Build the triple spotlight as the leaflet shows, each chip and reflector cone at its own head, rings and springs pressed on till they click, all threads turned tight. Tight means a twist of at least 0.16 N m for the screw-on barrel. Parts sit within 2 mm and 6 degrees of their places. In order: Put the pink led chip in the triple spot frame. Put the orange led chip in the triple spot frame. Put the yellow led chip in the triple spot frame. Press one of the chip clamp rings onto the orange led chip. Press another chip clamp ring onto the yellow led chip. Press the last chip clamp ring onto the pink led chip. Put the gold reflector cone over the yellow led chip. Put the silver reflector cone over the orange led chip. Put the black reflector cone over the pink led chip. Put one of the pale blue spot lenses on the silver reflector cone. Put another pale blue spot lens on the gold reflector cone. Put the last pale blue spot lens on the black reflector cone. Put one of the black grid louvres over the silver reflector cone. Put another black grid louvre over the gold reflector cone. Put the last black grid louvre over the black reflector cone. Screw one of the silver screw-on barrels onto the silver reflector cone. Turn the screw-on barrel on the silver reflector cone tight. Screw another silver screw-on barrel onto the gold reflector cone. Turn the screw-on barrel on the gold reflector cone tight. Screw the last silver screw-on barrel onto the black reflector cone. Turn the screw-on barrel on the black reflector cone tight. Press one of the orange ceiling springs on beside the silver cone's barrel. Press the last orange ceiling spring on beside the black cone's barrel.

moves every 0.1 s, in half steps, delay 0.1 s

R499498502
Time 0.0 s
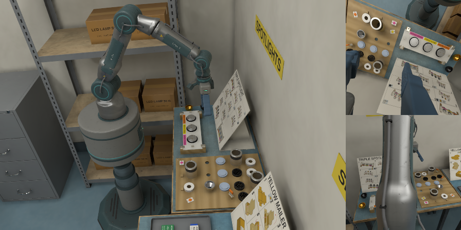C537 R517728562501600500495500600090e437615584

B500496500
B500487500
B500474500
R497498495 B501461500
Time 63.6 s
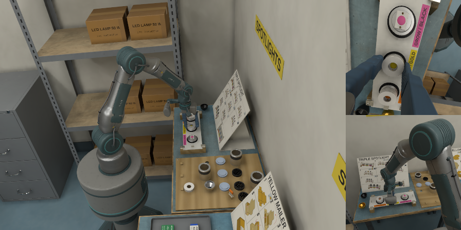C537 R492786598500600501401500510049e436654561

hold
R497492497500500503510
hold
hold
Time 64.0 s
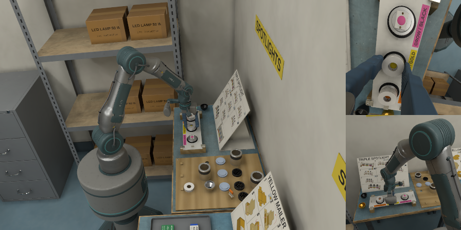C537 R492786598500600501400500510049e435654561

R500494497500500500500
R500496497
R498482499
R497464495
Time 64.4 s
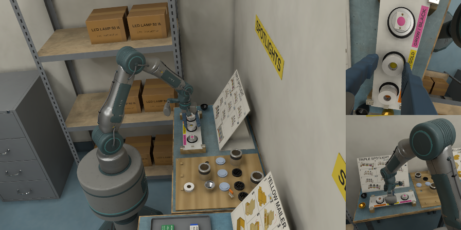C537 R492785598500600500400499510059e435654561

R495458478500502500500
R494464454500506500500
R495476427500512500500
R491486406500516500500
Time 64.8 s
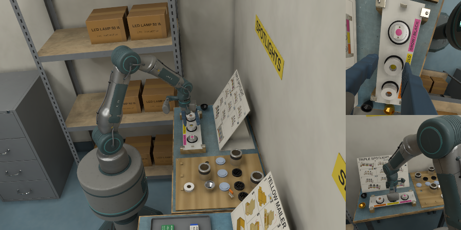C537 R491778592500600501401499513059e431651557

R490492394500520500500
R491496393500522500500
R491498393498524499500
R490498392497526500500
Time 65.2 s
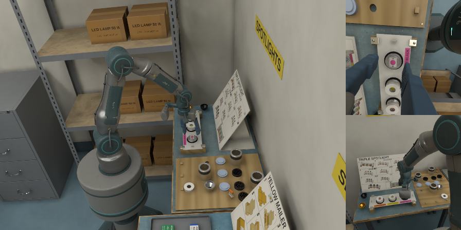C537 R490777571500600502404499527059e426647547

R490498392497528500500
R492498391497528500500
R492498391497530500500
R491498393497530500500
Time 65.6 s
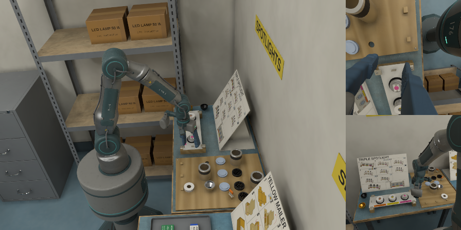C537 R488777548500600501411499545059e422645539

R491498393497528500500
R491498393497528500500
R491500393497528500500
R491500393497526500500
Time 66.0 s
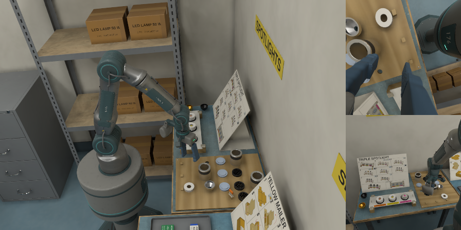C537 R487777526500600502422499563059e421645532

R491506393497522500500
R492518398497520500500
R494538415497518500500
R496554438496514499500
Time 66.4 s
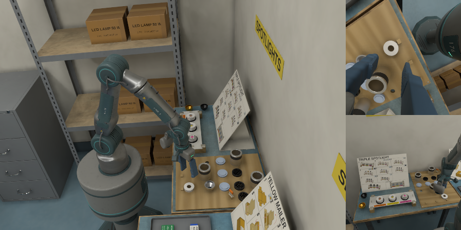C537 R485779505500600502433499574059e423646525

R498554465
R497542485497502500500
R497520497
R497506500
